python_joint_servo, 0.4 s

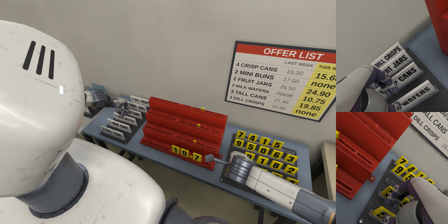R joints 66 65 -99 127 -159 62 -96, 461 -237 876, 4 1 -100, 100 -1 4, 16, tips 15 31 125, 24 62 126, 6 62 125, -10 40 66, -21 39 60. L joints 75 71 -101 95 52 -34 46, 573 413 881, 3 0 -100, -100 1 -3, 15, tips 15 -32 125, 24 -63 125, 6 -62 125, -10 -40 66, -21 -39 60. Torso joints 743. Base. Camera 25 -206 1571, 64 37 -67, 44 -90 -8
right.servo_j([1.145, 1.131, -1.726, 2.212, -2.775, 1.083, -1.670])
right.gripper.move(0.016)
right.move_thumb(0.015, 0.031, 0.125)
right.move_index(0.024, 0.062, 0.126)
right.move_middle(0.006, 0.062, 0.125)
right.move_ring(-0.010, 0.040, 0.066)
right.move_little(-0.021, 0.039, 0.060)
left.servo_j([1.317, 1.239, -1.767, 1.665, 0.915, -0.585, 0.806])
left.gripper.move(0.015)
left.move_thumb(0.015, -0.032, 0.125)
left.move_index(0.024, -0.063, 0.125)
left.move_middle(0.006, -0.062, 0.125)
left.move_ring(-0.010, -0.040, 0.066)
left.move_little(-0.021, -0.039, 0.060)
torso.move(0.743)
base.move(0.000, 0.000, 0.000)

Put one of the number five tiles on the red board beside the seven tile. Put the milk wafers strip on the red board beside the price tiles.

right.servo_j([1.140, 1.114, -1.759, 2.186, -2.811, 1.063, -1.641])
right.gripper.move(0.001)
right.move_thumb(0.015, 0.039, 0.125)
right.move_index(0.023, 0.051, 0.126)
right.move_middle(0.006, 0.054, 0.125)
right.move_ring(-0.010, 0.041, 0.066)
right.move_little(-0.022, 0.039, 0.059)
left.servo_j([1.310, 1.212, -1.828, 1.628, 0.849, -0.521, 0.883])
left.gripper.move(0.002)
left.move_thumb(0.015, -0.039, 0.125)
left.move_index(0.024, -0.054, 0.126)
left.move_middle(0.006, -0.054, 0.125)
